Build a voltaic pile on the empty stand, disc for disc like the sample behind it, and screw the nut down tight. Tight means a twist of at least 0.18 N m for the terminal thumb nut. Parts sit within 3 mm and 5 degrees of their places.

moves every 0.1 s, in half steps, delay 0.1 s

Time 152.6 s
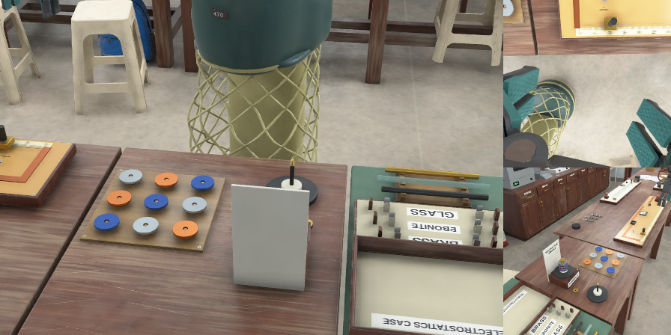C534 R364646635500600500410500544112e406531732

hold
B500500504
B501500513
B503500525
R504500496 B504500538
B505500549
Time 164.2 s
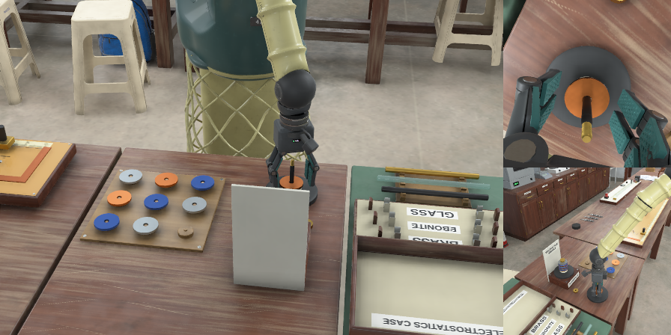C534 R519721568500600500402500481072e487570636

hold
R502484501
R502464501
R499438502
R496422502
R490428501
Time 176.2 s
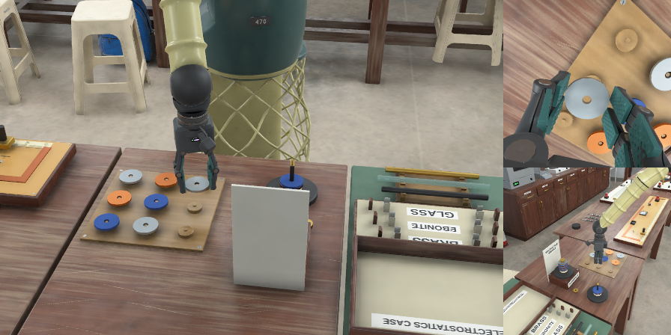C534 R467708552500600499402500481053e449564631

R591454526
R602476531
R608490532
R605496533
R605500533
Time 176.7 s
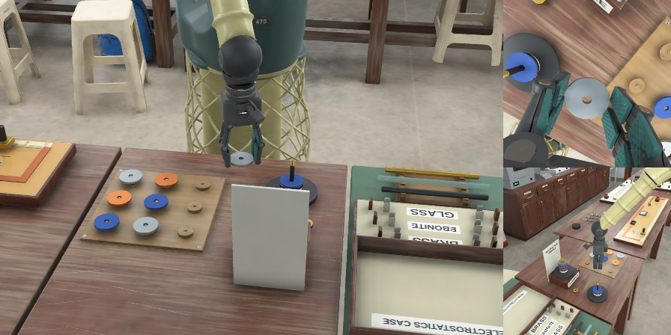C534 R493699560500600500402499481053e464556641

R603500532
R591504529
R573506524
R545510515
R523512508
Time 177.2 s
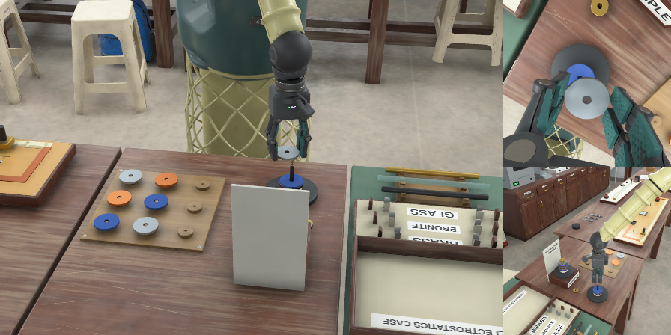C534 R515700567499600500402499481053e481558646

R509510501
hold
R500498500
hold
R499500502
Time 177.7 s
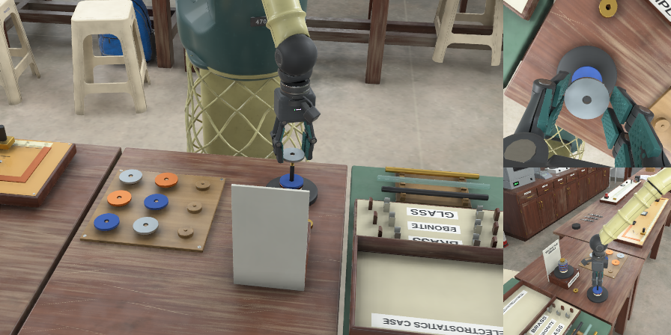C534 R519702568500600500402500481053e483559645

R500506500
R500512500
R500518500
R500524500
R500530500
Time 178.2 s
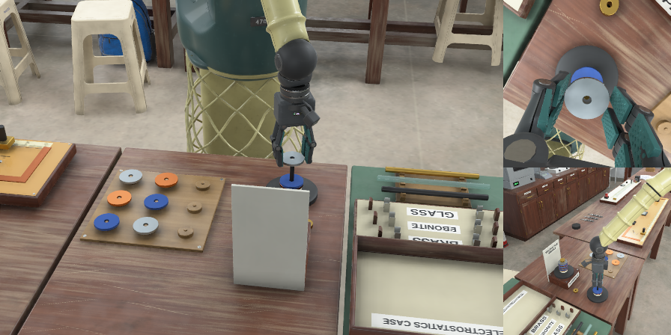C534 R519705568500600500402500481053e483560644

R500536500
R502538501
R500536500
R500530500
R500524500
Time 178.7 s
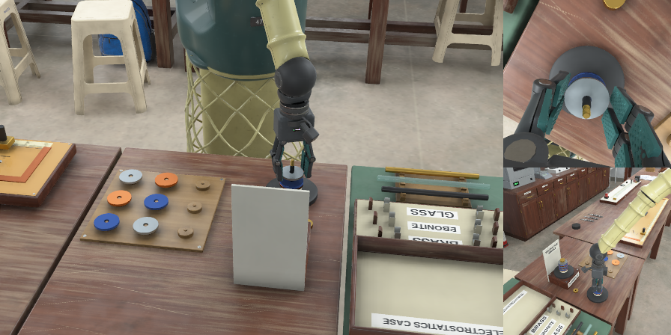C534 R519715568500600500402500481053e485565640

R500516500
R499508502500500500519
R499502502
hold
R502500501
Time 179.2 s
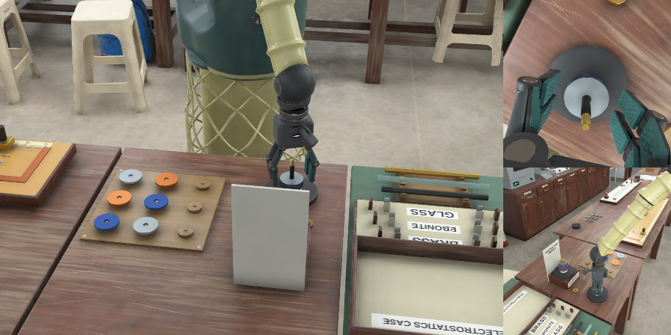C534 R518718568500600500402500481072e486568638

hold
hold
hold
R500484500
R500466500
R499444502
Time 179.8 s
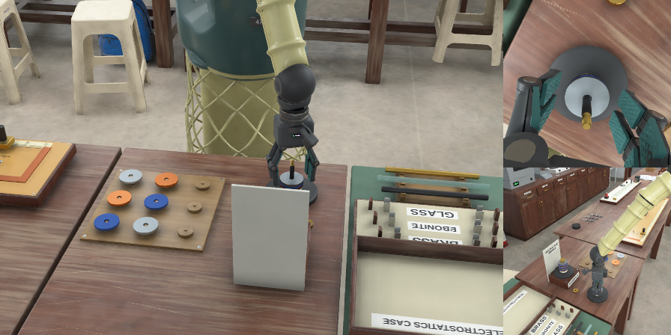C534 R519717568500600500402500481072e486567638

R497432501
R484438502
R466456504
R435476508
R410492510
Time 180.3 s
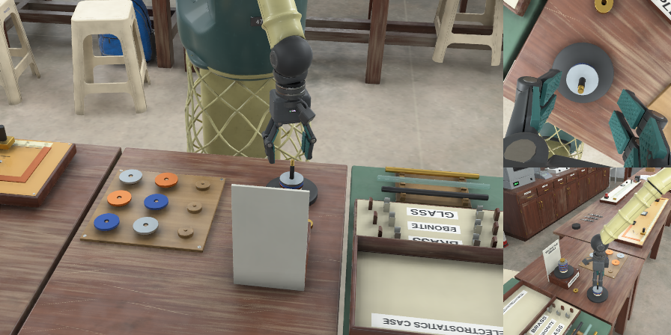C534 R516703569500600500402500481072e481558645

R400500511
R397504511
R397504511
R397504511
R399504512
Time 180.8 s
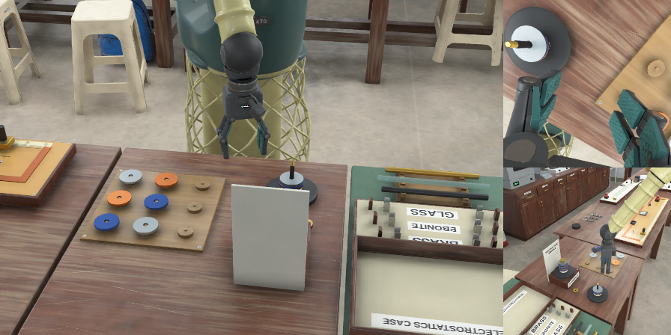C534 R488702572500600500402500481072e463552646

R399506512
R400510511
R400516511
R404528511
R415540509
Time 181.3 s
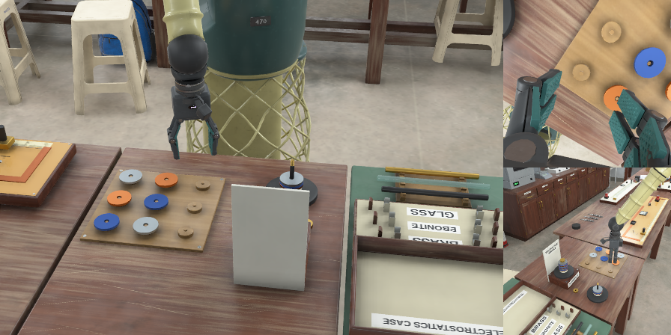C534 R460704575501600500402501481072e445550645

R438548507
R463550505
R484540502
R494526501
hold
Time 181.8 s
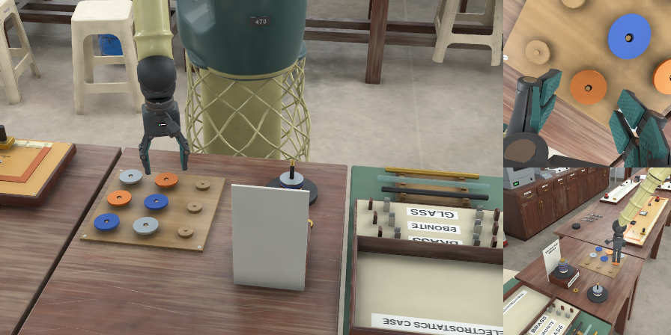C534 R445716576500600500402501481072e436556639

hold
R502498501
R502500501
hold
hold
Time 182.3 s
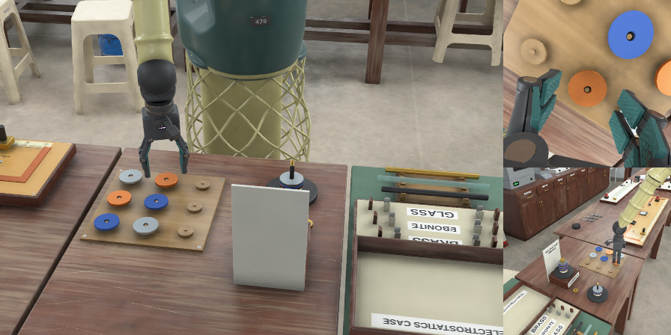C534 R445718577500600500402500481072e436557638

R501510498
R501522496
R499526497
R500524500
R500516500
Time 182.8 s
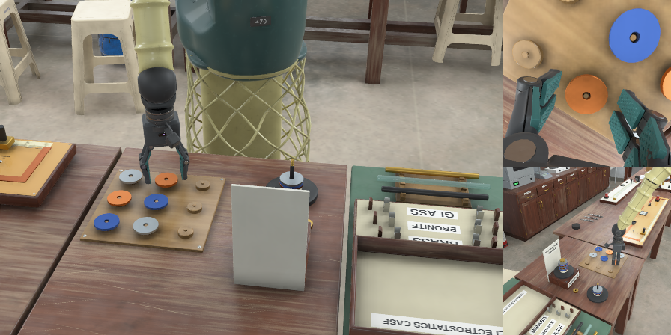C534 R445723576500600500402500481072e437559635

R502508501
hold
hold
R500500500500500500473
hold
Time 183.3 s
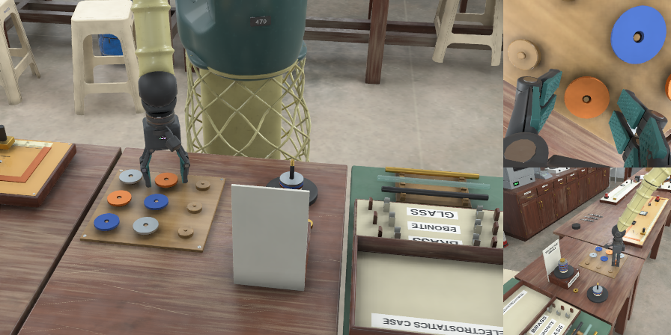C534 R445724576500600500402500481072e437561633

hold
hold
hold
hold
R500484500
R502466501
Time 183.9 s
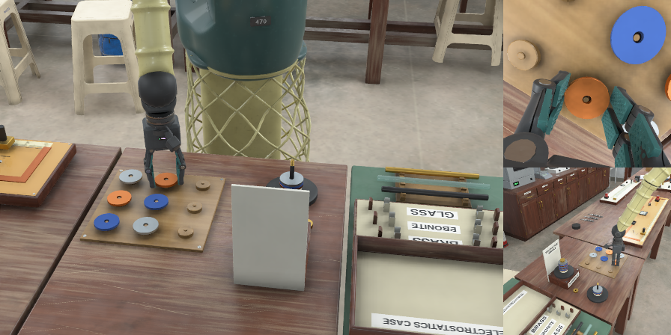C534 R445724576500600500402500481053e437561633

R507438500
R517416499
R540410497
R563422496e529464543
R582448492e543480526
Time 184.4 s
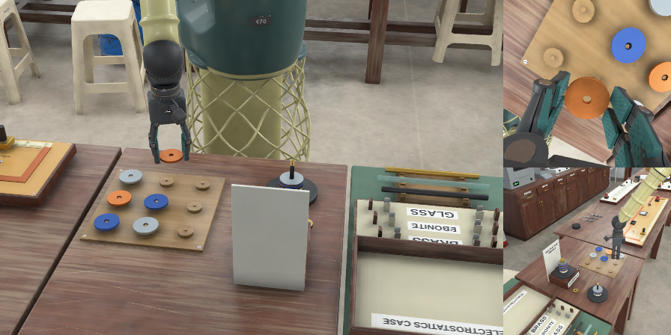C534 R451705576500600500402500481053e438551644

R596470489e556494510
R601484488
R605494490
R604500491
R602500490
